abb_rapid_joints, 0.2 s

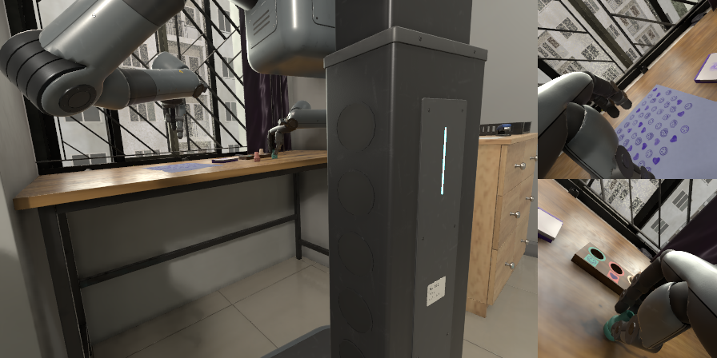R joints 12 38 -28 103 9 -45 37, 638 -216 798, 31 5 -95, 94 14 31, 11, tips 17 30 124, 24 55 125, 6 60 125, -13 41 66. L joints 7 51 -27 129 10 -62 49, 556 199 895, 31 -3 -95, -94 11 -31, 80, tips 17 2 123, 28 -95 125, 6 -95 124, -13 -41 67. Torso joints 602. Base. Camera -351 365 854, 86 -48 -16, -49 -87 -5
T_ROB_R: MoveAbsJ [12.5,37.5,-28.3,102.5,9.3,-45.2,36.8], vmax, fine, tool0;
T_ROB_R: g_MoveTo 11.1;
T_ROB_R: Set_thumb [16.9,30.0,123.8];
T_ROB_R: Set_index [24.2,55.5,125.1];
T_ROB_R: Set_middle [5.6,59.7,125.3];
T_ROB_R: Set_ring [-13.1,40.5,66.4];
T_ROB_L: MoveAbsJ [7.4,51.1,-27.5,129.4,9.8,-61.8,48.9], vmax, fine, tool0;
T_ROB_L: g_MoveTo 80.3;
T_ROB_L: Set_thumb [17.1,1.7,123.1];
T_ROB_L: Set_index [28.0,-95.0,124.6];
T_ROB_L: Set_middle [5.6,-95.2,124.0];
T_ROB_L: Set_ring [-13.1,-40.7,66.9];
Set_torso [602.2];
Set_base [0.0,0.0,0.0];

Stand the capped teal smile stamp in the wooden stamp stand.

T_ROB_R: g_MoveTo 0.0;
T_ROB_R: Set_thumb [17.9,38.0,121.8];
T_ROB_R: Set_index [24.2,52.5,123.1];
T_ROB_R: Set_middle [5.6,55.7,123.4];
T_ROB_R: Set_ring [-13.4,40.6,65.9];
T_ROB_L: g_MoveTo 80.7;
T_ROB_L: Set_thumb [17.0,2.3,123.0];
T_ROB_L: Set_index [28.3,-94.6,124.6];
T_ROB_L: Set_middle [5.6,-95.4,124.0];
T_ROB_L: Set_ring [-13.2,-40.6,66.2];
